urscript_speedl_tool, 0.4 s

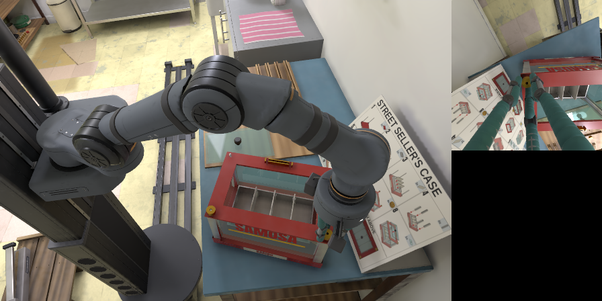R 169 667 274, 0 100 0, -92 0 -40, 22. Base. Camera 875, -8 77 63, 99 10 0

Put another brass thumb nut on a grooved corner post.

speedl(in_tool([0.000, 0.002, 0.001, -0.01, 0.00, -0.11]), a=5)
rq_move(255)
set_base([0.000, 0.000, 0.000])
